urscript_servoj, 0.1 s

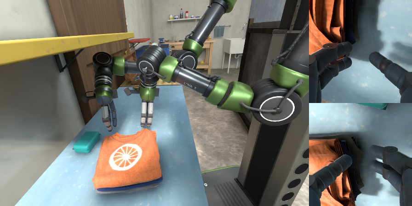R joints -8 30 71 50 -90 106, 641 -35 77, -2 20 -98, -5 -98 -19, 22, tips 0 -21 145, 12 19 147, -12 19 146. L joints -29 12 102 23 -92 118, 508 -27 76, 18 17 -97, -4 -98 -18, 23, tips 0 21 145, 12 -19 146, -12 -19 146. Torso joints 618. Base. Camera 539 473 389, -13 -89 -43, -98 17 -6
servoj([-0.1311, 0.5251, 1.2396, 0.8794, -1.5745, 1.8506]) # right
rq_move(210) # right
set_thumb([0.000, -0.021, 0.145]) # right
set_index([0.012, 0.019, 0.147]) # right
set_middle([-0.012, 0.019, 0.146]) # right
servoj([-0.5070, 0.2130, 1.7775, 0.3978, -1.6084, 2.0510]) # left
rq_move(209) # left
set_thumb([0.000, 0.021, 0.145]) # left
set_index([0.012, -0.019, 0.146]) # left
set_middle([-0.012, -0.019, 0.146]) # left
set_torso([0.618])
set_base([0.000, 0.000, 0.0000])

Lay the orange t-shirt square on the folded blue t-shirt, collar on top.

servoj([-0.1265, 0.5251, 1.2531, 0.8803, -1.5865, 1.8584]) # right
rq_move(209) # right
set_index([0.012, 0.020, 0.146]) # right
servoj([-0.5112, 0.2190, 1.7830, 0.3964, -1.6170, 2.0587]) # left
rq_move(210) # left
set_index([0.012, -0.020, 0.146]) # left
set_base([0.000, 0.000, 0.0003])
